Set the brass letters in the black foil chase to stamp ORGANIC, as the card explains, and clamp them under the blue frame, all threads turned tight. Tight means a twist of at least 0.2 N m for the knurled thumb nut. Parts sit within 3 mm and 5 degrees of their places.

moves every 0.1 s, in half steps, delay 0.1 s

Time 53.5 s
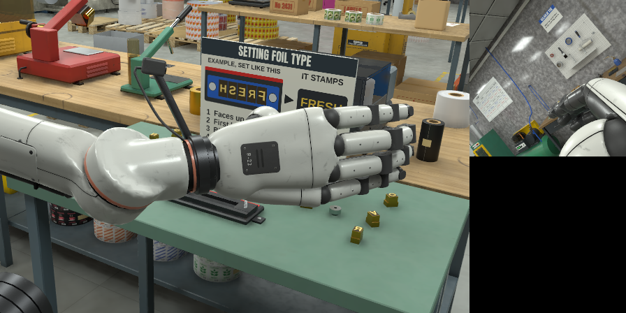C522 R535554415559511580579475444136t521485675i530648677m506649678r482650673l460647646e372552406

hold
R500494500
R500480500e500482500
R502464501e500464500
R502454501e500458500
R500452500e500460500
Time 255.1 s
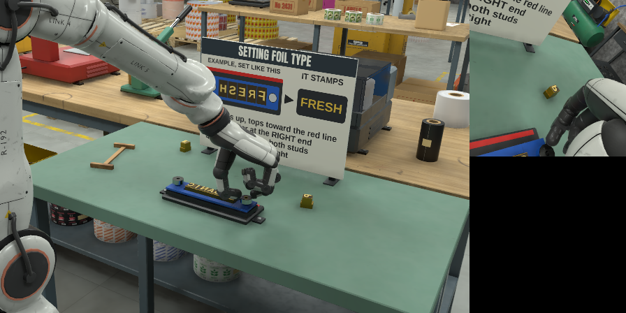C522 R511628507500600500598500521006t524547654i525587656m509562598r486558588l470557579e426520419

R494502498498596501500t500505498i501493497m500501497r500501497l500501498
R494504498498600501500t500505498i501492497m500501497
R494504500497604503500t500506498m500500497r499501497l500501498
R494504500497604503500t500507497i501491496m500500497r499501497l500500498
R492506500497606503500i502491496m500500497l500500498
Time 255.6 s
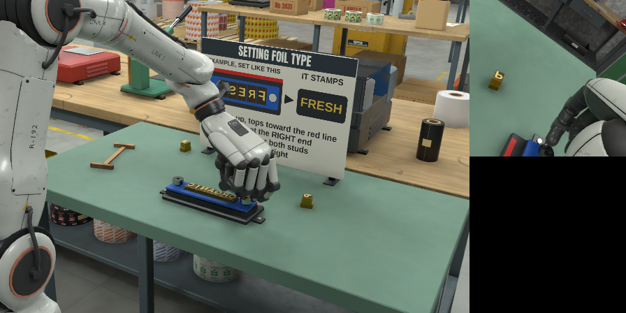C522 R511627507501600501578500437006t525548654i525587657m509563593r486559583l469558576e436524439

R492506500497608503500m500501498r500502498l501501498
R493506502499608504500m500501498r500502498
R493506502499608504500i501491496
R493506502499608504500
R495506503501608504500
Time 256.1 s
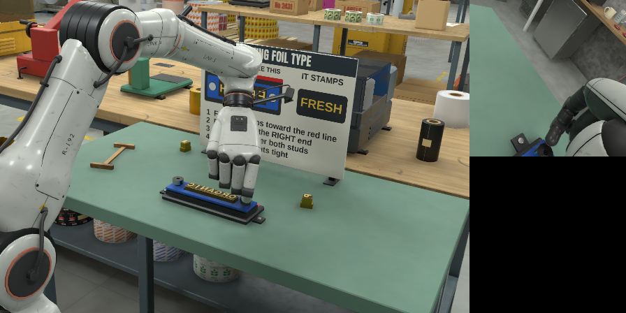C522 R511627507501600500488500401007t526547654i526586656m509564590r486561580l469560573e452538459

R497504503501606502500
R498504501501600502500
R498502501503592503500
R500502500503584503500
R498502499504568501500t501505498i501496498
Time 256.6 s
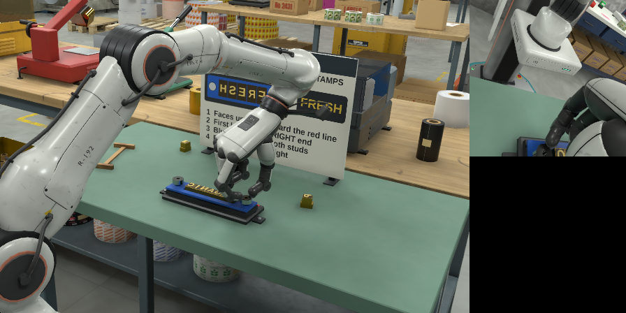C522 R510628508501600499411500454007t524546654i525585656m509564590r486561580l469560573e466544457

R498500499504540501500t500501500i500499500
Rt500499500i500501500
R496500499502498501500t500499500i499502500
R496500499502484501500t500498500i499503500
R497500497502456501500t500497500i499504500
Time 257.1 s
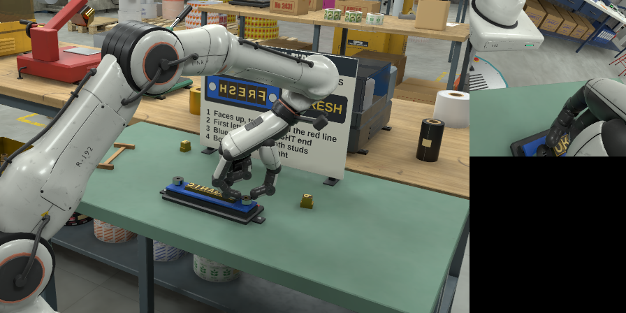C522 R510628508500600499401500484009t524545654i525585656m509564590r486561580l469560573e467543453

R497500497500430500500t500497500i500503500
R494500498498414499500t500498500i499503500m500499505r500499502l500498503
R494500498499406498500i500502501m500499508r501495505l501497504
R495500496499398498500i500502501m500500508r500497509l501496505
R497498495498394499500m500500508r500500506l501498507
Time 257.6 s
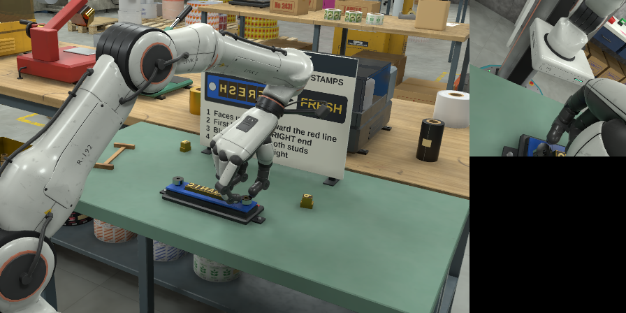C522 R510628508500600501432501427014t524541654i525590656m509563594r486559583l469558575e462544459

R499498496496394499500m500499507r500499505
R499498496497394497500m500499506r500500503l500501504
R499496496499394498500r500500503l500500503
R499494496501392498500r500500503
R501494496501392496500
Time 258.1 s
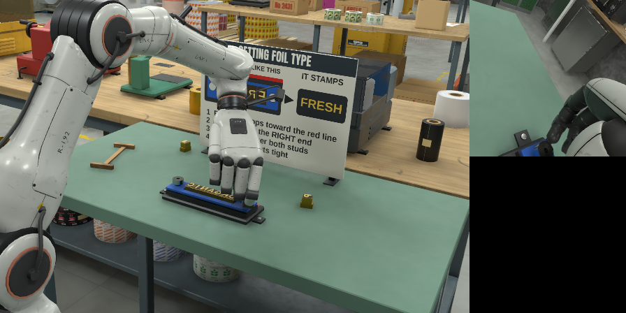C522 R510628507499600500525500403014t524541654i525591657m509562605r486557591l469556583e446533454

R501496496501394496500
R502496499501396498500
R502496499502396499500
R502494499503400497500
R501494498505408497500t500504501i500495500
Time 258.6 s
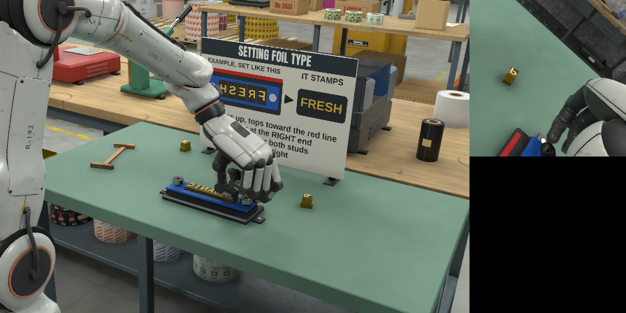C522 R511628507498600499592501460014t524541654i525591657m509562605r486557593l469555584e432522431

R501496498505420497500t500505501
R502496499505436497500i500495500
R502496499502462499500t500503500i500500499
R501496498t500502500
Rt500503500
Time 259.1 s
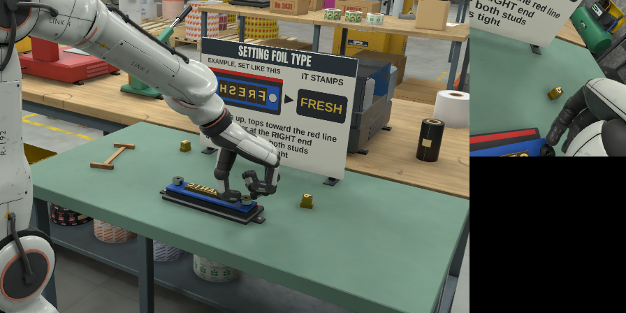C522 R511628507500600499594501533008t524546655i525588657m509562605r486557593l469555584e425520418

Rt501503500
Rt500504500
R500500500502504501500t500501499i500498500
R500500500500528500500t501504497i501495498m500500497r499501497l501501497
R498500499500556500500t501507496i501493497m500499495r500500496l501501496
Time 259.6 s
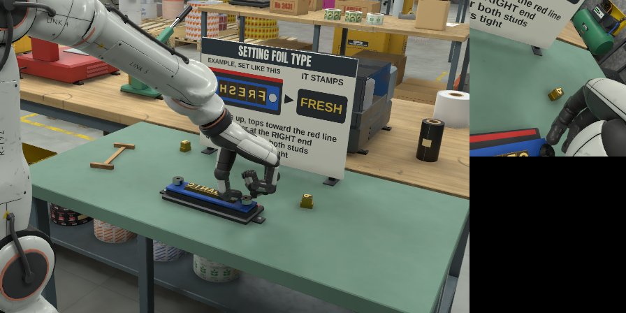C522 R511628507500600500594500534005t524548655i525588656m509562605r486557593l469555584e425519418

R496500499500576500500i501492496r500500496
R496500499498590499500t501508496m500500495r500500496l501501496
R496502499498598501500m500500495r500500496
R494502500498602501500r500501496l501501497
R494502500498604501500m500500496r500501496l500501497
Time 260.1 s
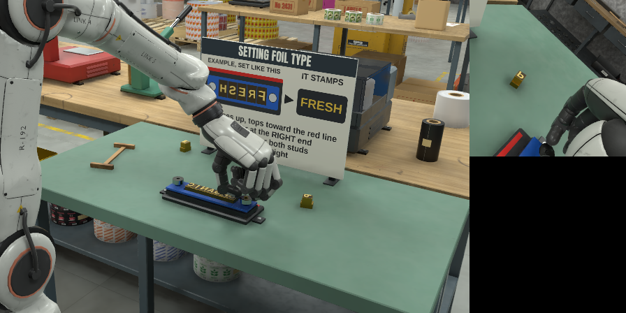C522 R511628507500600501593500463005t525548655i525588656m509562597r486557587l470557578e432522432

R494502500497608503500i502491496m500500496r500501496l500501497
R494502498497608503500
R494502500499608504500m500501496r499501497l500501497
R494504500499608504500
R494504500499608504500
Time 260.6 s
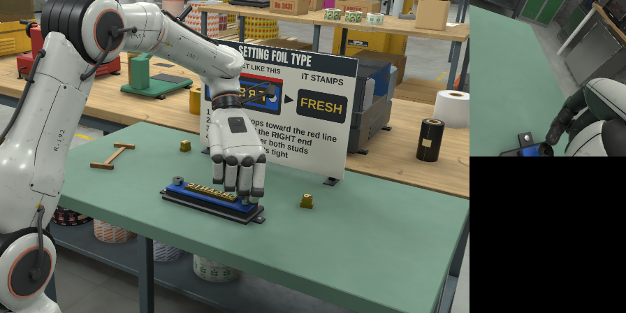C522 R511628507501600500528500404005t526548655i526587656m509562592r486558582l470558575e447534455

R493504502501608502500m500502499r500502499
R493502502501608502500
R496502501501602502500
R498502501501596502500
R498502501503590503500
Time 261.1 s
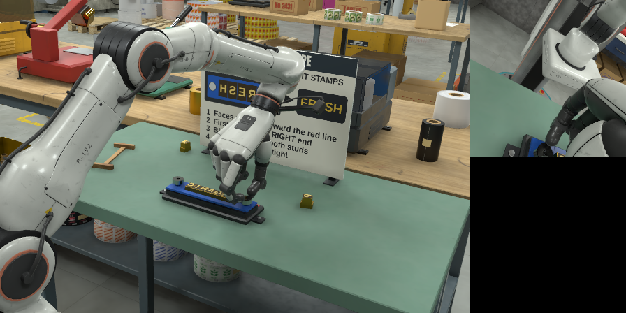C522 R510628508501600499427500432007t525547654i526586656m509564589r486560580l469559573e463544460

R498500499503580503500t499508498i500495498r499501499
R496500499503554503500t500503499i500498499r500501500
R494500500504524501500t501500500i500501500r500499500
R494500500504504501500t501499500r500499500
R494500498504494501500t500498500i500503501
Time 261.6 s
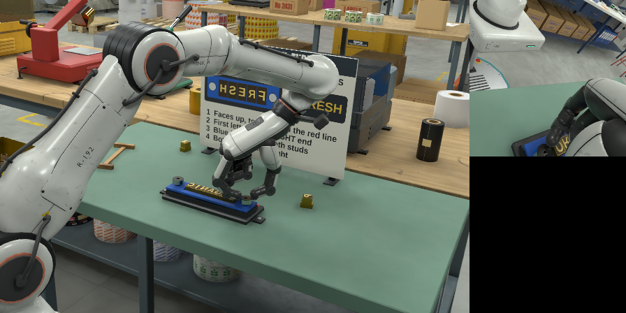C522 R511628508500600498401500484007t525546654i525586655m509564589r486561580l469559572e467543453

R496500499502470501500t500498500i500503500
R495500496502440501500t500498500i500503500
R494502498500422500500t500498500m500500501r500500501l500500501
R496500499498410499500m500498507r500499502l500499502
R496500499499402498500i499501500m500498506r500499503
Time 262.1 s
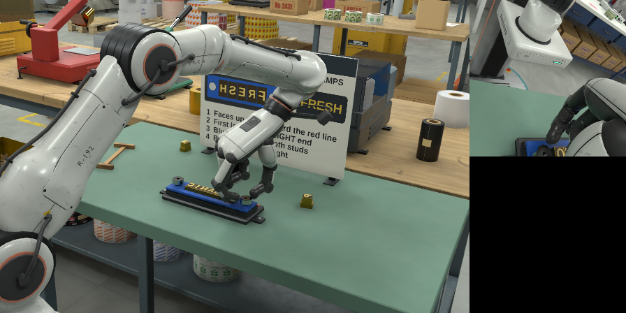C522 R510628508500600501411500455013t525543654i526589656m509564589r486560580l469559572e465544457

R495500496499396498500m500499507l500500504
R495498494498392499500t499500500i499501501m500499507r500499508l501498506
R497496495496394499500m499499508l501499505
R499496496499392498500m499500506r500499504
R501496496499390498500r500500503l500500502
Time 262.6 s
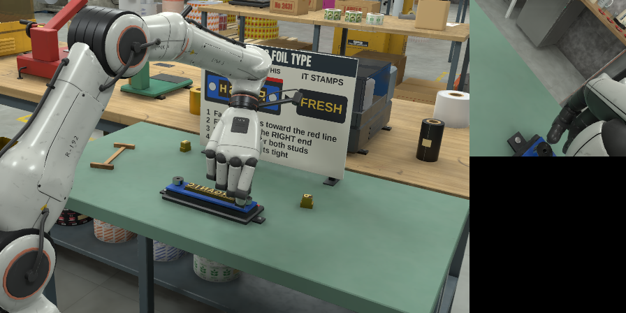C522 R510628507499600501484501401013t525542654i525591656m509562600r486558587l469557579e452537458

R501496496499392498500m500500502r500500503l500500502
R501496498501394498500l500500502
R501496498501394498500m500500501r500500503l501500502
R501496498503396497500
R501496498503400497500l501499501
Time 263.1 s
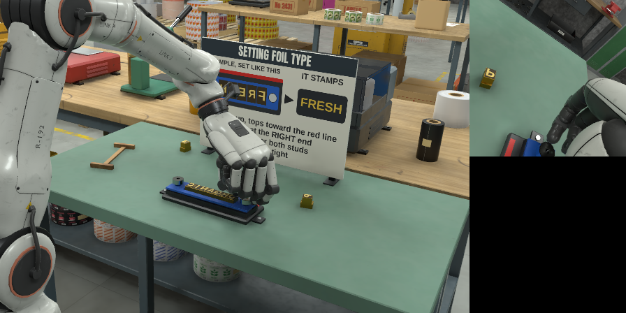C522 R511628507499600499583500444013t524542654i524592657m509561605r486557592l469557583e436524439

R501494496502404499500t500501500i500498500l500499501
R501494498502414499500t500505500i501495500l500499501
R502496499504428499500i501495500
R502496499504448499500i501494499
R502496499504476499500t500502500i500500499
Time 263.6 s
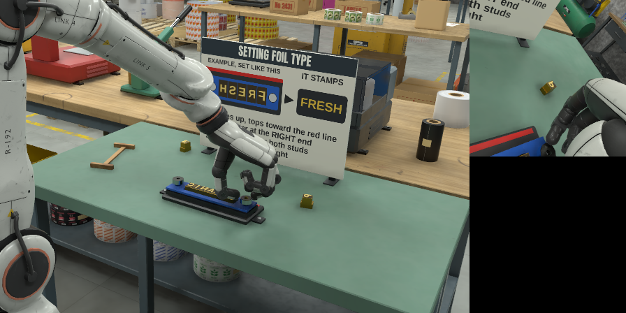C522 R511628507499600498597501525008t524546654i525588657m509561605r486557594l470556584e426520420

Rt500502500
Rt500498500i500499500
Rt500501499i500495499m500500499r500500498l501500499
Rt501505497i501491497m500500495r500500496l501500496
Rt501508497i501490496r500500496
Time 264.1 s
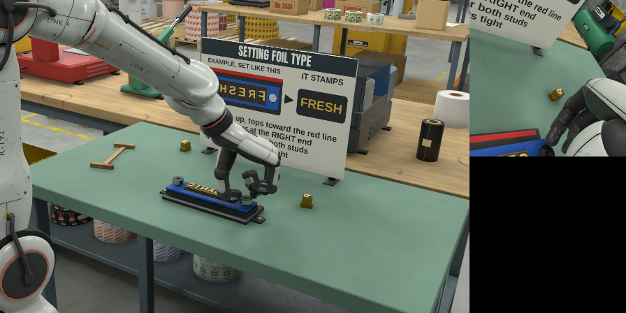C522 R511628507500600500594500535006t524547654i525586657m509561604r486557593l470556584e425519418

Rm500500495r500500496l501501496
Ri502490496m500500496r500500496l501501496
Rm500500496r499500496
Rm500500496r499501496l500501497
Rm500500496r500501496l500501497
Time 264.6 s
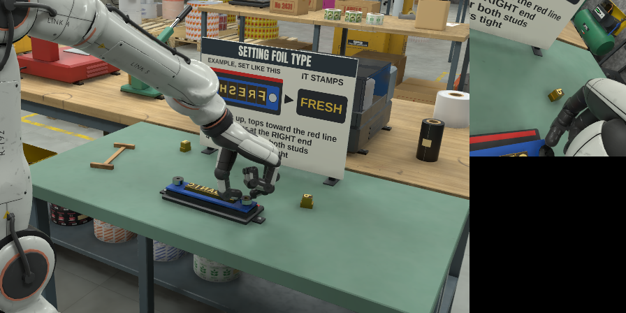C522 R511628507499600500594500535006t525547655i525586657m509562596r486557586l470557577e425519418

R498502499500504500500m500500496r500501496l500501497
R498502499500528500500m500501496r500501496l500501497
R497502497500556500500
R494502498498576499500m500502498r499502498l500501498
R494504498498586499500
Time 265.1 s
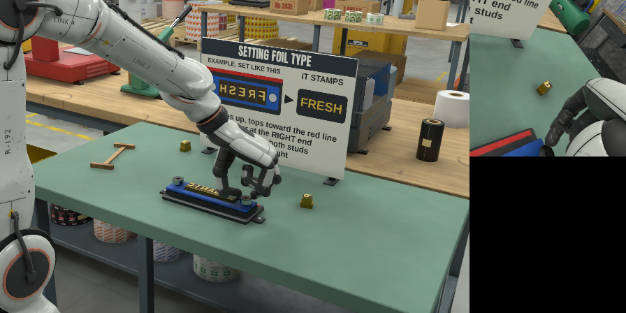C522 R511628507500600501600500507006t525547655i526586657m509563591r486558581l469559573e426520420

R494504498498592501500
R494504498498594501500m500500499r500502499
R492504500498596501500
R492504500497600503500
R492506500497600503500
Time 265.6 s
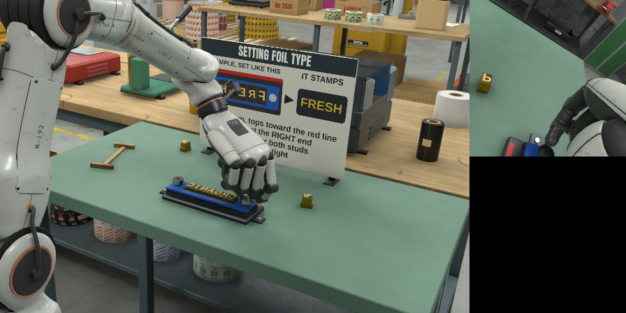C522 R511627507501600501568500427006t526547655i526586657m509564589r486561579l469559572e436525441

R491506502499602504500
R491506502499600504500
R493506502499600504500
R493506502499600504500
R493506502501602502500
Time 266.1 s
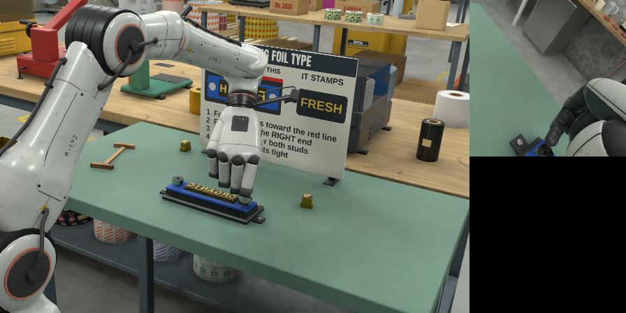C522 R511627507501600500480500402007t526547654i526586657m509564589r486561579l469559572e452538459

R494506505501600502500
R494504505501598502500
R495504503501588502500
R497504503503578503500t499507497i501493497
R497502503503548503500t500503499i500498499
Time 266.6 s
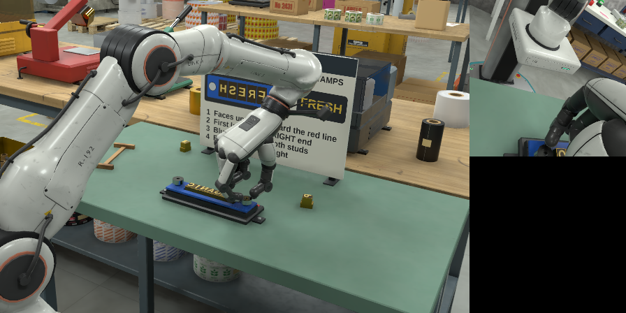C522 R511628507501600499411500454007t526546654i526585656m509564589r486561579l469559572e465545458

Rt501500500i500501500
Rt501499500i500502500
R496500499502492499500t500498500i500503501
R497500497501468498500t500497500i500504500
R497498497500444500500t500496500i500504500
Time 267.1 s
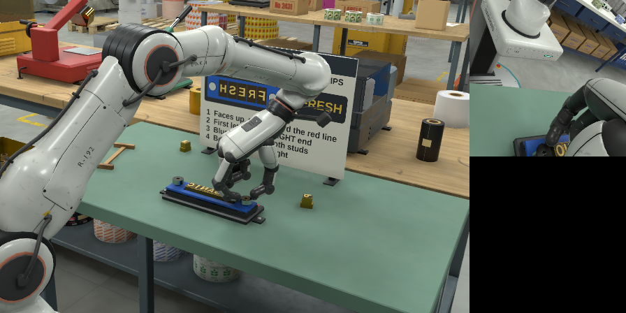C522 R510628508500600500406500465009t526544654i526586656m509564589r486561579l469559572e466544456

R496500499500428500500i499504500m500499503r500499502l500499502
R497500497500420500500t499499500m500499508
R495498496498416499500t498501500i499501500m500497510r500497508l500499506
R497496495499412498500m500499510r500498505l502496506
R497498495499410498500m500500508r500496506l501498508
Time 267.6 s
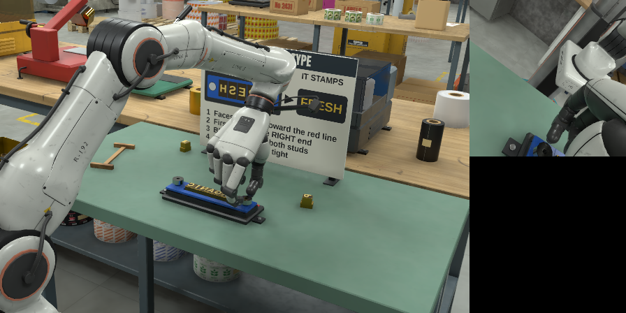C522 R510628508499600501456501410013t525542654i525591656m509561598r486558585l469558576e460543460

R499498496499412498500r500497505
R499498498499412498500m500501503r500498504l500501504
R501496496499418498500r500500503l501500502
R499498498499448498500r500501502
R499502498499482498500r500501502l501499501
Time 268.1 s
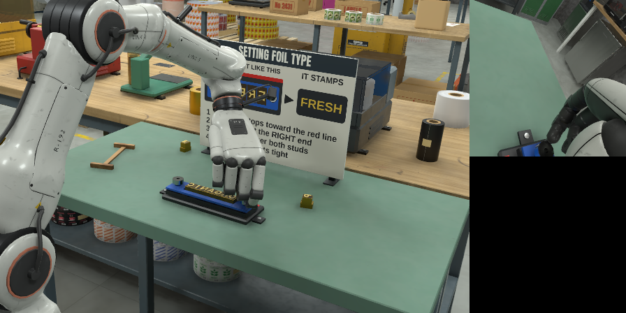C522 R510628507499600500533501405013t525542654i525592656m509562605r486555592l470556584e446533453

Rr500501502
hold
Rt500500501
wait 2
R504502495t500499501
R507502492t500502501i500497500
R507502492t500504500i500495500
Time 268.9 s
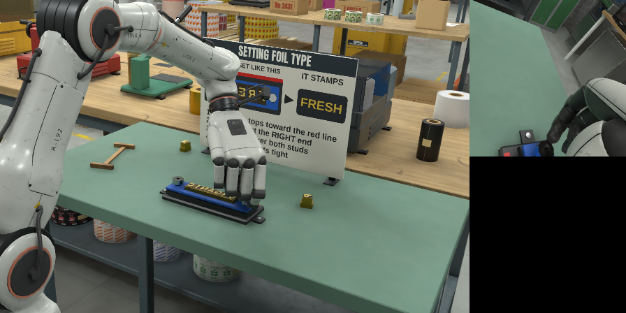C522 R510629507500600500536500407013t524542654i525592656m509562605r486556594l470555585e444531452

Ri500495500
Rt500499500i500495500
Ri501495500
Ri501495500
Rt501503499i501497498
Rt501510496i501492495m500500497r500501497l500501497
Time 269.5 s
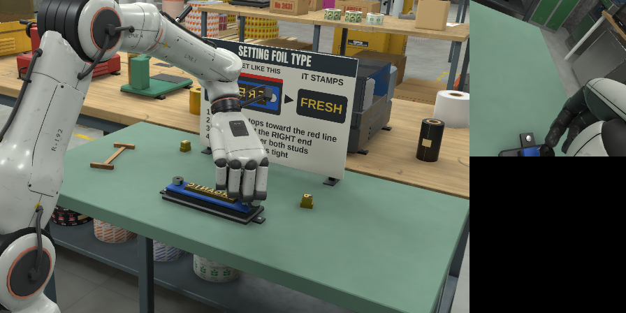C522 R511629506500600500536500407009t524543654i526584657m509562605r486556594l470555585e445531452

Rt502516494i502487492m500500495r500500496l501500496
Rt502517493i502486492r500500496l501501496
R501498498500504500500t502514496i502488495m500500495r500500496l501501496
R501498498500526500500t501509498i501492497m500500496r500500496l501501496
R500500500500548500500t501508498i501493497m500500496r500501496l500501497
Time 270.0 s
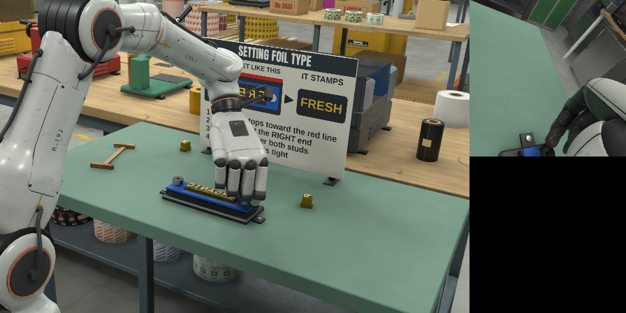C522 R511629506500600500532500405007t523545654i525584657m509562598r486557588l470557579e445532452

R498500499500558500500t503510496i502492496m500500496r499501496l500501497
R498500499500562500500t504511496i502489495m500500496r499501496l500501497
R500502500499562502500t504513495i502488494m500500496r499501496l500501497
R500502500501560502500t504515494i502486493m500501496l500501497
R500500500502560501500t504516493i503485492r500502498l500501498
